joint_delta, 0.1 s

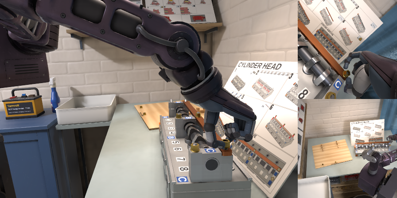R joints 77 127 -104 89 99 -29 -1, 158 -657 132, 0 0 -100, 77 -64 0, 6, tips 5 26 90, 24 51 92, 6 37 59, -8 34 53, -18 33 48. Torso joints 694. Base. Camera -168 -767 294, 73 65 -21, 65 -76 -5

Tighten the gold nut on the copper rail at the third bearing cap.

R500500500500500500500494t503507499i497492499m500500500r500500499l500500500 B500500500
